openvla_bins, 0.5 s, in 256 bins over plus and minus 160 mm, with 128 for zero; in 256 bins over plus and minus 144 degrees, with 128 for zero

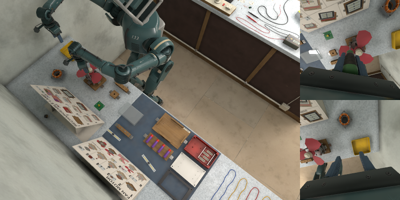R -602 -405 1404, 0 40 92, -76 -59 26, 56. L -408 -198 1362, 0 40 92, -30 -88 38, 29. Base. Camera 1422, 0 -40 -92

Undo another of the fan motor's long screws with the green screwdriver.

128 128 128 128 128 128 129 127 127 128 128 151 180 2 128 128 128
